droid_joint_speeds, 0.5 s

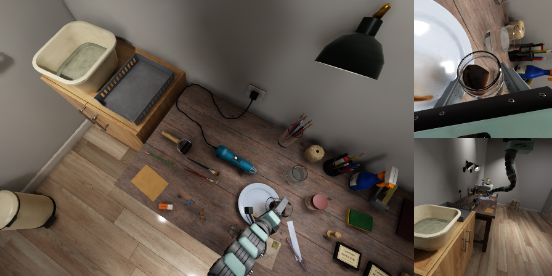R joints 25 -10 14 28 16 -8 101, 462 -210 830, 78 -28 -56, 53 -19 83, 66. Torso joints 506. Base. Camera 268 29 1728, 31 18 -93, 51 -86 0

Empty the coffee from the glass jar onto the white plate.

[-0.07, 0.00, -0.02, -0.02, -0.16, 0.04, -0.13, 0.49, 0.000, 0.000, 0.000, 0.000]
